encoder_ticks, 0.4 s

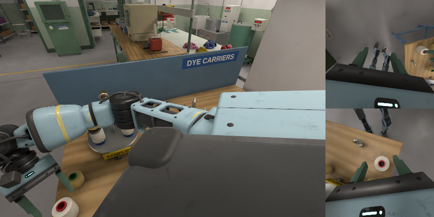R joints 96 22 -80 75 -77 103 -111, 470 -102 122, -49 12 -86, 24 97 0, 73. L joints 125 56 -81 120 -73 104 -96, 398 254 317, 0 1 -100, 31 -95 -1, 64. Torso joints 450. Base. Head -66 38. Camera 123 -78 578, 32 -72 -61, -91 -41 0
3138,2301,1142,2904,1171,3215,783,73,3475,2685,1126,3409,1220,3232,958,64,450,0,0,2048,1299,2478

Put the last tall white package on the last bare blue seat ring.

3129,2302,1141,2903,1161,3203,776,73,3475,2685,1126,3409,1220,3232,958,64,450,0,0,2048,1299,2478
